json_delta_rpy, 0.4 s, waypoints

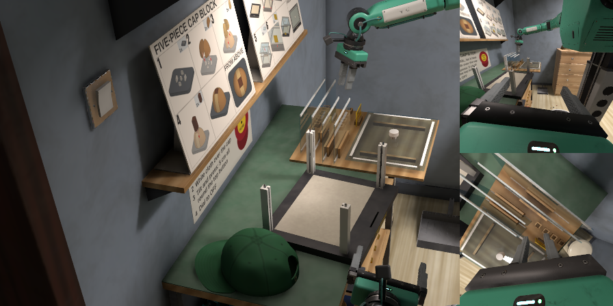R 530 -537 974, 17 14 -98, 67 -74 1, 31. L 300 329 1014, 0 -100 -5, -99 1 -16, 110. Base. Camera 250 1222 1810, 32 -79 -52, -94 -32 -9

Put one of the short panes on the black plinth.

{"right": {"position": {"x": 11.1, "y": 68.2, "z": 14.8}, "rotation": {"roll": -5.8, "pitch": 6.7, "yaw": 28.7}, "grip": 0.14}, "left": {"position": {"x": 0.0, "y": 0.3, "z": -0.1}}}
